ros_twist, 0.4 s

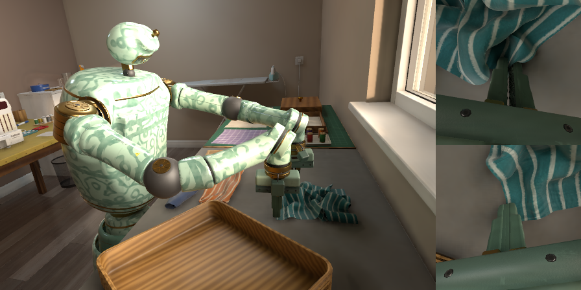R 621 -127 15, -3 3 -100, 99 16 -3, 0. L 656 34 14, 2 -3 -100, -99 -15 -2, 5. Base. Camera 718 -804 454, -33 89 -33, 94 32 -8

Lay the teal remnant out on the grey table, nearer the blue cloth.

right_twist: {linear: {x: 0.008, y: -0.001, z: 0.026}, angular: {x: -0.01, y: -0.05, z: -0.02}}
right_gripper: {position: 0.014}
left_twist: {linear: {x: 0.000, y: 0.000, z: 0.000}, angular: {x: 0.00, y: 0.00, z: 0.00}}
left_gripper: {position: 0.007}
cmd_vel: {linear: {x: 0.000, y: 0.000}, angular: {z: 0.000}}
